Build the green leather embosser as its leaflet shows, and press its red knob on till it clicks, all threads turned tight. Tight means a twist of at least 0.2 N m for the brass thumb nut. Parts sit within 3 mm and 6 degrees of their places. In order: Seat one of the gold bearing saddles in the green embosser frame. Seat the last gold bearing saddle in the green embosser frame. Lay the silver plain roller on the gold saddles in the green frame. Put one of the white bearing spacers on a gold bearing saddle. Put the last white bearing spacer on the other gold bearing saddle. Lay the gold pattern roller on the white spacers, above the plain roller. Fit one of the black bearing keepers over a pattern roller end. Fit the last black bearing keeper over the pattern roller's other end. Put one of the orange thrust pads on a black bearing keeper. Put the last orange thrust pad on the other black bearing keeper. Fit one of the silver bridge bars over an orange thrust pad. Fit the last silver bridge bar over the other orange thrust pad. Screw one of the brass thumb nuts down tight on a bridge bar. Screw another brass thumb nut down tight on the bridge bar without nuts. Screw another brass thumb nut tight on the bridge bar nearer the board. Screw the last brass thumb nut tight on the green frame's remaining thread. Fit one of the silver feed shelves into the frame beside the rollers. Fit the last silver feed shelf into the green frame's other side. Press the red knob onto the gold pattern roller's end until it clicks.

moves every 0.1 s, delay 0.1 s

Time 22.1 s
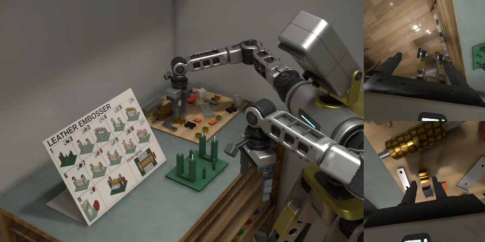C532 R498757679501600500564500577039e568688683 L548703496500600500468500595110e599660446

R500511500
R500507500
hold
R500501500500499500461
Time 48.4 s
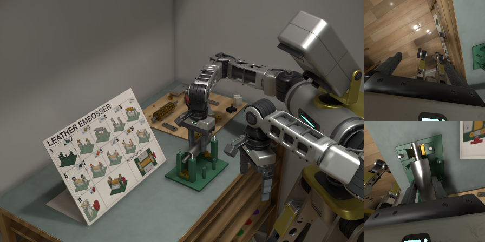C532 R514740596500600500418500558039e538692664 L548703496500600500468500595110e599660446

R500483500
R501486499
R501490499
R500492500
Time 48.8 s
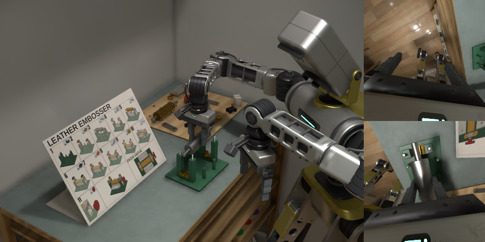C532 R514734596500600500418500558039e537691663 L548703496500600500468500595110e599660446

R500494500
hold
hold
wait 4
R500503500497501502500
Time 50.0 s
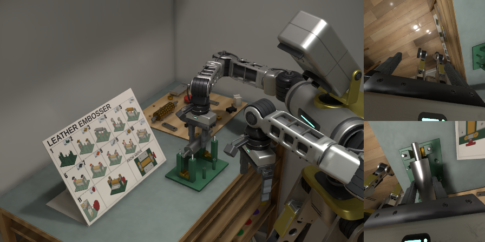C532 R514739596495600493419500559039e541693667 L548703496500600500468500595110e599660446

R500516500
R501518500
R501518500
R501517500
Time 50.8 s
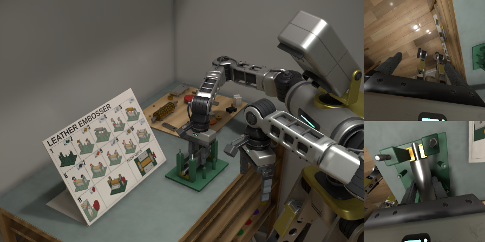C532 R514755595495600494419500559039e541698667 L548703496500600500468500595110e599660446

R501510501499501500500
R501511501
hold
hold
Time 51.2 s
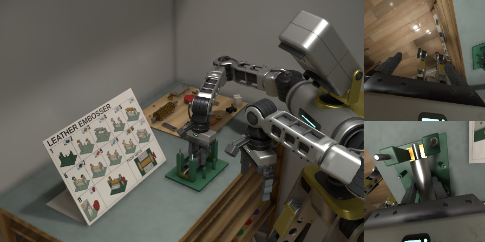C532 R514755595494600492419500559039e542698667 L549703496500600500468500595110e599660446

R501504501
R501497501
R501489501
R501482501
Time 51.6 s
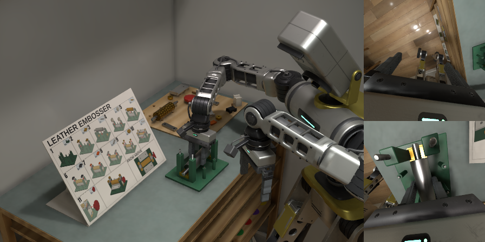C532 R514754596495600493419501559039e542697667 L548703496500600500468500595110e599660446

R500478499
R500479499
R500479500
R500479500
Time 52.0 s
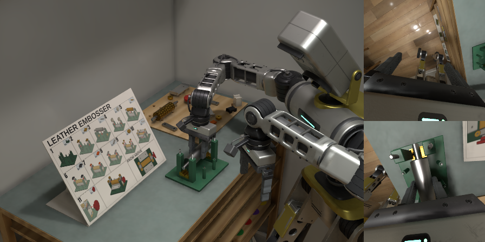C532 R514747596495600493420500559039e542695667 L548703496500600500468500595110e599660446

R501479500e499490500
R500479500
R500480500
R500480500
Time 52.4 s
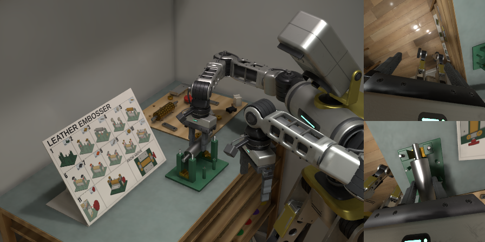C532 R514739596495600493420500559039e541692667 L548703496500600500468500595110e599660446

R501483500
R500485499
R500489499
R500492500
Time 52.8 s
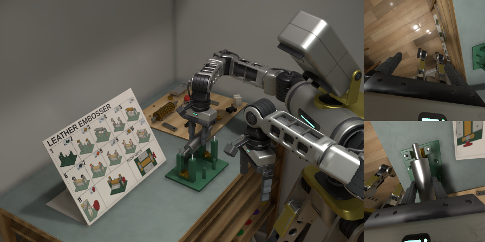C532 R514734595495600493420500559039e541691667 L548703496500600500468500595110e599660446

hold
R501496500
hold
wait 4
R500503500499500501500
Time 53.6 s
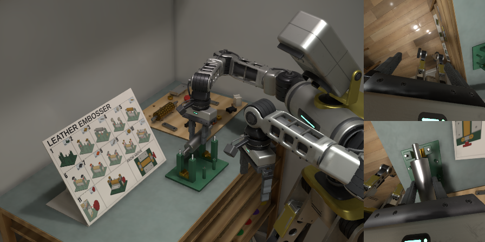C532 R514733596495600493420500559039e541691667 L548703496500600500468500595110e599660446

R500511501
R501514501499501501500
R501512500
R501514500
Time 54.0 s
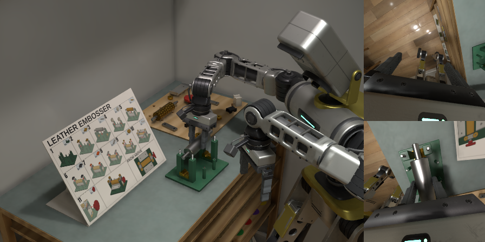C532 R514740596494599491420500560039e542693668 L548703496500600500468500595110e599660446

R500516500
R501518500
R501517500
R501517500
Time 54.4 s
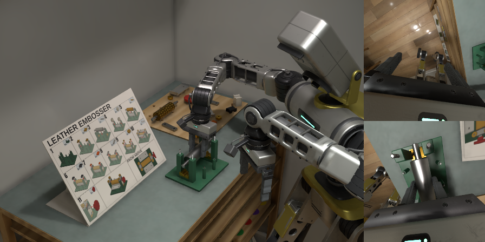C532 R514749596494599491420500560039e543696668 L548703496500600500468500595110e599660446

R500517500
R500515500
R501510500
R501509502
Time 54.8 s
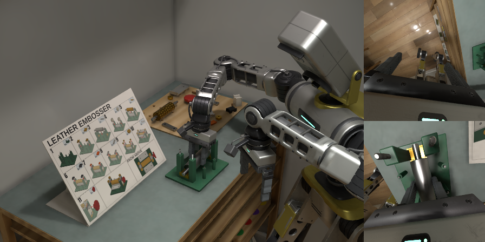C532 R514755595493599491419500559039e543697668 L549703496500600500468500595110e599660446

R501511502
R501512502
hold
hold
R501505502
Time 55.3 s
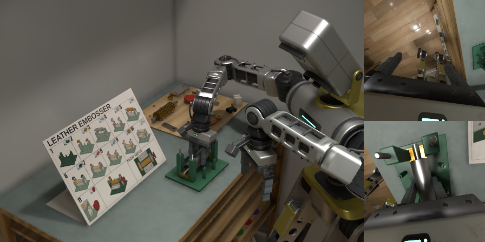C532 R514755595492599490419499559039e543698668 L549703496500600500468500595110e599660446

R501498502
R501490502
R501483502
R500478500
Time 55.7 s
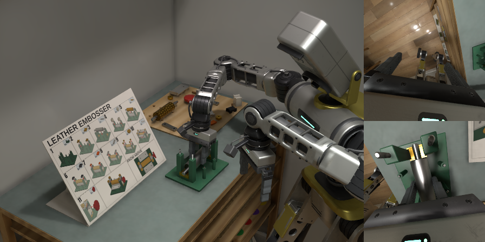C532 R514753596494599491420500560039e543697668 L548703496500600500468500595110e599660446

R501478500
R500478500
R500479500
R500479499e499491501
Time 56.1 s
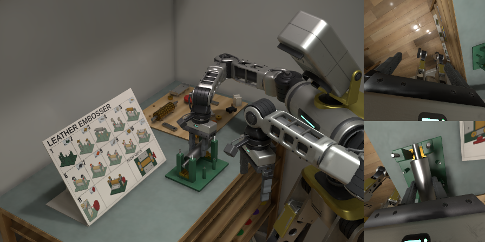C532 R514745596494599491420500560039e543695668 L548703496500600500468500595110e599660446

R500479499
R500479500
R501480500
R500483500
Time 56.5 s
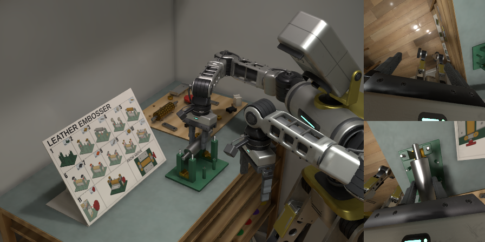C532 R514737596494599491420500560039e542692668 L548703496500600500468500595110e599660446

R500486500
R500489500
R501492500
R501494500
